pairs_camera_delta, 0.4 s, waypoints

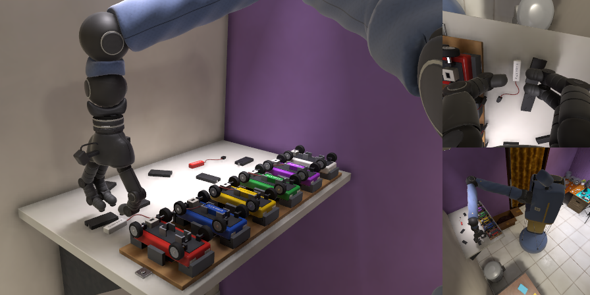R -229 134 815, -2 95 31, -84 -19 52, 30, tips 0 -27 159, 15 26 161, -15 25 160. Base. Camera 1231, 3 -95 -31

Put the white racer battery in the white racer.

position x=+0 y=+38 z=+13 rotation rx=-0.1 ry=-0.4 rz=-0.2 thumb thumb_x=+0 thumb_y=+0 thumb_z=+0 index index_x=+0 index_y=+0 index_z=+0 middle middle_x=+0 middle_y=+0 middle_z=+0 | base forward=+0 left=+0 turn_left=+0.0
